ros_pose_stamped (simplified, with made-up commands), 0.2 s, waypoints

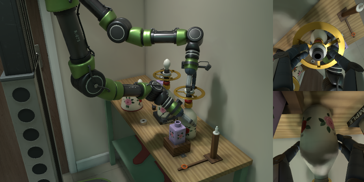R 587 -104 93, 66 17 -74, -25 97 0, 84, tips 0 -50 145, 12 51 146, -12 51 147. L 592 -104 255, 1 2 -100, -54 -84 -2, 55, tips 0 37 145, 12 -35 146, -12 -35 146. Base. Camera 100 -1099 792, 21 87 -44, 97 -25 -3
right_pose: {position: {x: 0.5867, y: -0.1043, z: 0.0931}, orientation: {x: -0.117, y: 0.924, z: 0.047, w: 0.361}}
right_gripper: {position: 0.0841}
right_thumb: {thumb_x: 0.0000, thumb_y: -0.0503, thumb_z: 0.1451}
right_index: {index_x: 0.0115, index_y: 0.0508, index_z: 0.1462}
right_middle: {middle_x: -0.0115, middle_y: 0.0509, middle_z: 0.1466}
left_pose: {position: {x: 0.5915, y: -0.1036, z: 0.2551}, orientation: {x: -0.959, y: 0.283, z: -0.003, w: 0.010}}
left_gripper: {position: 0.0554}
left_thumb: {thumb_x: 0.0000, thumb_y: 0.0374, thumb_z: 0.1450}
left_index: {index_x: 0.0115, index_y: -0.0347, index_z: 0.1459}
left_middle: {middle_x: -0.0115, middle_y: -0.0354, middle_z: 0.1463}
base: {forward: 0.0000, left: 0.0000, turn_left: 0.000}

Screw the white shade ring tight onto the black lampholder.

right_pose: {position: {x: 0.5869, y: -0.1040, z: 0.0929}, orientation: {x: -0.117, y: 0.924, z: 0.047, w: 0.361}}
right_gripper: {position: 0.0691}
right_thumb: {thumb_x: 0.0000, thumb_y: -0.0205, thumb_z: 0.1413}
right_index: {index_x: 0.0115, index_y: 0.0264, index_z: 0.1445}
right_middle: {middle_x: -0.0115, middle_y: 0.0265, middle_z: 0.1447}
left_pose: {position: {x: 0.5909, y: -0.1037, z: 0.2523}, orientation: {x: -0.995, y: 0.104, z: 0.000, w: 0.011}}
left_gripper: {position: 0.0561}
left_thumb: {thumb_x: 0.0000, thumb_y: 0.0380, thumb_z: 0.1450}
left_index: {index_x: 0.0115, index_y: -0.0354, index_z: 0.1464}
left_middle: {middle_x: -0.0115, middle_y: -0.0358, middle_z: 0.1463}
base: {forward: 0.0000, left: -0.0001, turn_left: 0.000}
